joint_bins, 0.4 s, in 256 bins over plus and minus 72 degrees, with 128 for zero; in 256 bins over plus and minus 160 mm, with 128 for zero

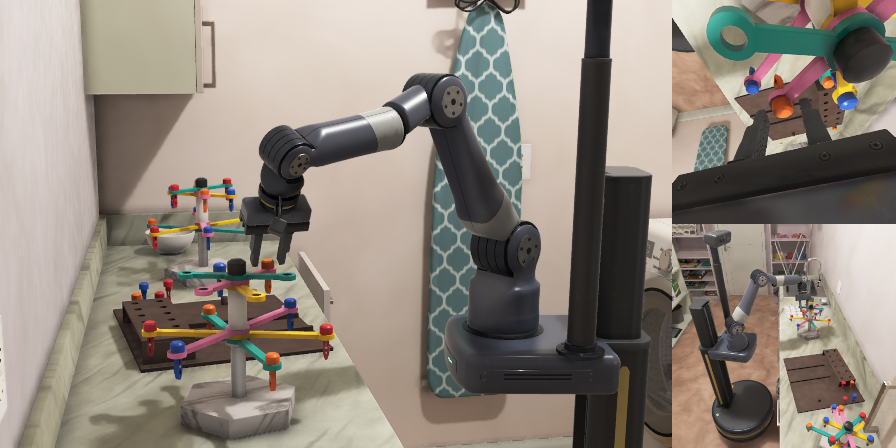R joints -39 40 57 -27 92 109, 520 242 265, 17 -45 -88, 93 36 0, 38. Torso joints 594. Base. Camera 400 1821 633, 0 -98 -19, -100 0 0

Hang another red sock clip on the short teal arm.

130 126 127 127 130 124 87 128 128 128 128
